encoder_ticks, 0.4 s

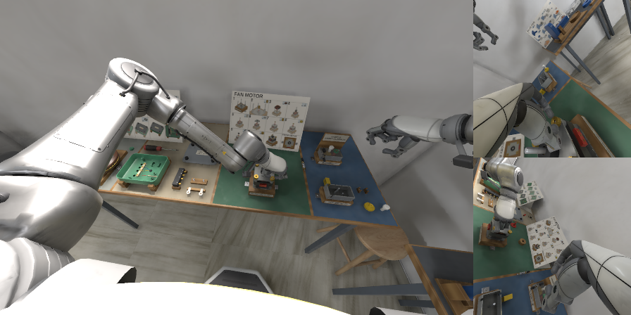R joints 43 108 -52 135 75 -27 10, 538 -390 328, 27 -8 -96, 71 68 14, 12, tips 16 30 123, 18 71 124, 6 47 80, -11 43 71. L joints 90 33 -114 112 30 -21 43, 524 -93 126, 23 -1 -97, 4 100 0, 6, tips 17 -35 122, 18 -67 124, 7 -48 68, -11 -47 60. Torso joints 787. Base. Head 7 49. Camera 133 7 683, 65 9 -75, 13 -99 0
2542,3279,1452,3584,2901,1746,2161,12,16,30,123,18,71,124,6,47,80,-11,43,71,3068,2424,756,3325,2390,1805,2534,6,17,-35,122,18,-67,124,7,-48,68,-11,-47,60,787,0,0,2048,2132,2602

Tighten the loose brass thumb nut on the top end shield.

2542,3279,1452,3584,2901,1746,2161,12,17,30,123,18,71,123,6,47,80,-11,43,71,3068,2424,756,3325,2390,1805,2534,11,16,-31,122,18,-71,124,7,-46,79,-11,-44,69,787,0,0,2048,2132,2602
